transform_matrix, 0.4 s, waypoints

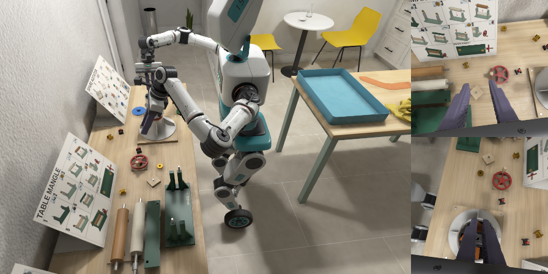R 493 -21 1048, -3 43 -90, 100 7 0, 11. L 480 300 1110, 44 6 -90, 13 -99 0, 38. Base. Camera 269 1071 1791, -4 -72 -69, -100 5 1
right matrix: -0.068 0.997 -0.030 0.493 0.901 0.074 0.428 -0.021 0.429 0.002 -0.903 1.048; gripper: 0.011
left matrix: 0.891 0.133 0.435 0.480 0.119 -0.991 0.058 0.300 0.439 0.000 -0.898 1.110; gripper: 0.038
base: 0.000 0.000 0.000

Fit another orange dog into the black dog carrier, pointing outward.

right gripper: 0.026
